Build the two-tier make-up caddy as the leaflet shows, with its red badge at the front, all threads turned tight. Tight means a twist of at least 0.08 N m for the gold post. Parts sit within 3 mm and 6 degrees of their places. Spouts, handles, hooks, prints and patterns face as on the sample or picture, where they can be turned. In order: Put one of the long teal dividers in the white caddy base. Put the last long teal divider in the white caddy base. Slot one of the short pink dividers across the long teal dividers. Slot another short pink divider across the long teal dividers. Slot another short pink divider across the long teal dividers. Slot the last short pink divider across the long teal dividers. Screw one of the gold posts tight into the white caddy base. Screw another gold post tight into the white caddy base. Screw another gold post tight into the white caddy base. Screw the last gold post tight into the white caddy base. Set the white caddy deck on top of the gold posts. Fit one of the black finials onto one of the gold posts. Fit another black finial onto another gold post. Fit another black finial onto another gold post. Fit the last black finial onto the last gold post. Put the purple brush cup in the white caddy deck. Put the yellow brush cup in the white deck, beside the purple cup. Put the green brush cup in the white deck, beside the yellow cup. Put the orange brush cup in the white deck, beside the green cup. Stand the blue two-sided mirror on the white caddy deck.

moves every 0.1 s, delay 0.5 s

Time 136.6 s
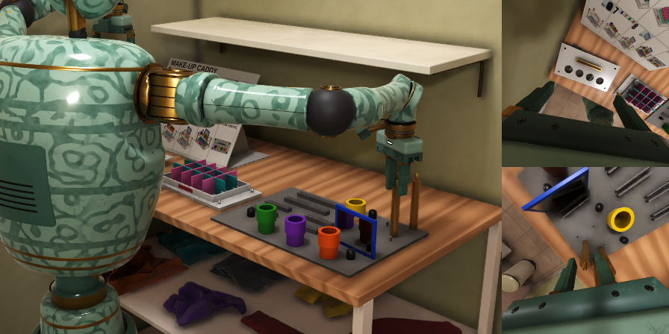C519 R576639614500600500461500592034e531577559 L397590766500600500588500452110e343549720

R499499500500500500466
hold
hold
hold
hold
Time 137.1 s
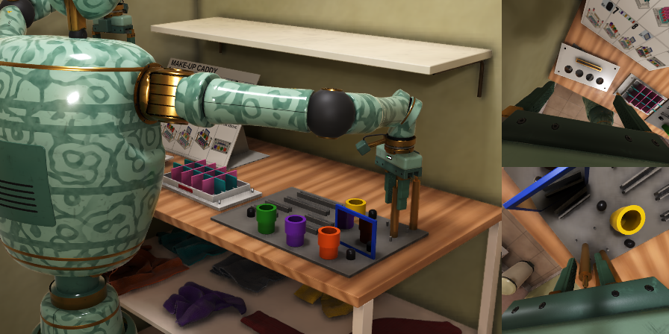C519 R577646614500600501461499592034e531578559 L397590766500600500588500452110e343549720

hold
R499490501500499500500
R497480502500498499500
R490471507500495499500
R482464514500492499500
R474465523500489499500
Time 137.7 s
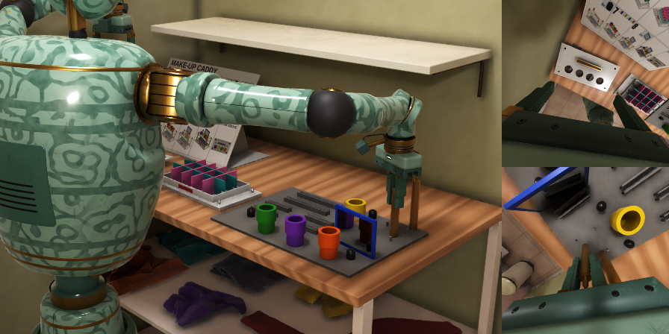C519 R576646614500600501461499592017e531578559 L397590766500600500588500452110e343549720

R468471529500487500500
R465480533500486500500
R463487536500486500500
R461493539500486500500e508498524 Le501500500
R461498539500486501500
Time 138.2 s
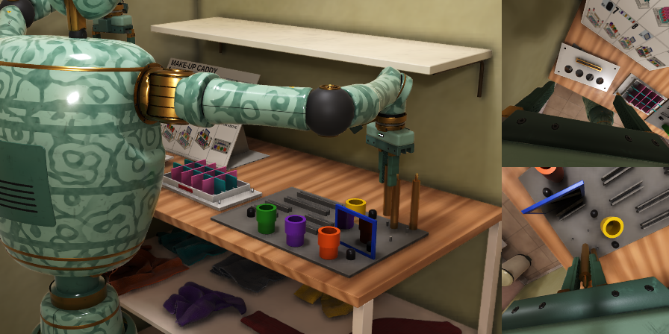C519 R571632619502600501452500588017e530576558 L397590766500600500588500452110e343549720

R462501539500486501500
R463505538500486501500
R463507538500487500500
R463509538500488500500
R464509538501487501500
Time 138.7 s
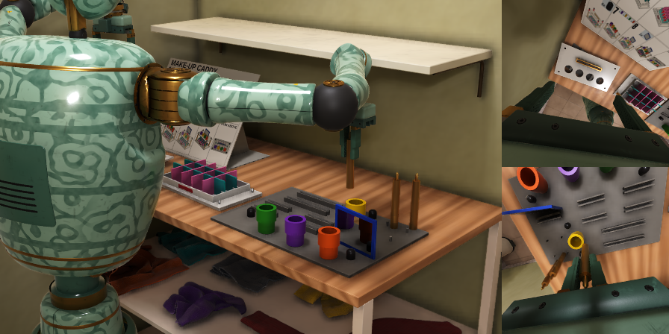C519 R551624639503600501431501572017e533576566 L397590766500600500588500452110e343549720

R464509539501487501500e498502543
R464508539500487500500
R464507540500487500500
R464506540501487500500
R464504540501487500500
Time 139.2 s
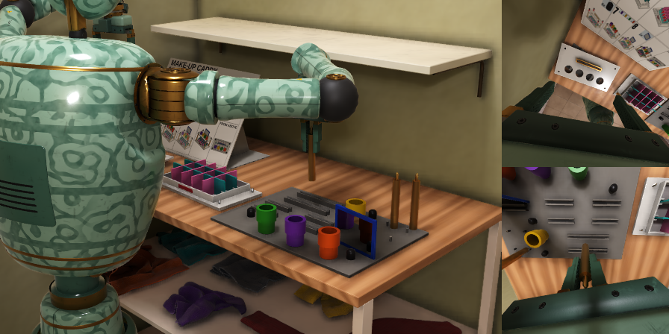C519 R531628660502600501415501552017e537577586 L397590766500600500588500452110e343549720

R464503540501487500500
R464502540501487500500
R464501540501487499500
R463500540501487499500
R463500540501486500500
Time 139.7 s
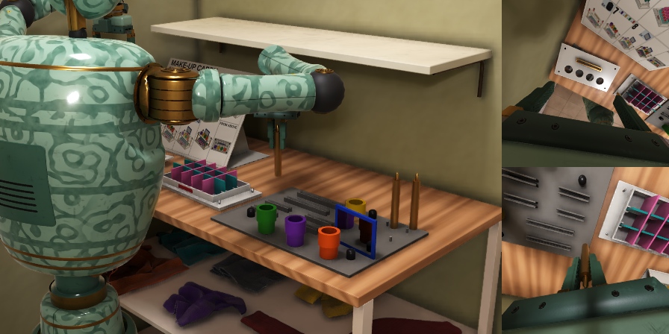C519 R512632683502600501404501529017e533579611 L397590766500600500588500452110e343549720

R463500539501486500500
R461500538501486500500
R460501536501486500500
R459504534501486500500
R459505531500487501500
